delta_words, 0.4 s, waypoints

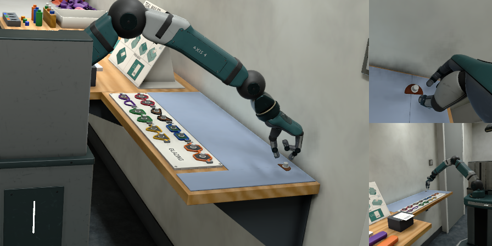R 342 606 1564, 6 98 17, 99 -4 -10, 12, tips 15 27 124, 15 66 125, 6 43 74. Base. Camera 653, 4 33 94, 99 -11 0

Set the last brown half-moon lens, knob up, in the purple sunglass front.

R right 12 down 6 away 15 ccw 1 close 1t500500500i499500500m500501500 B500500500
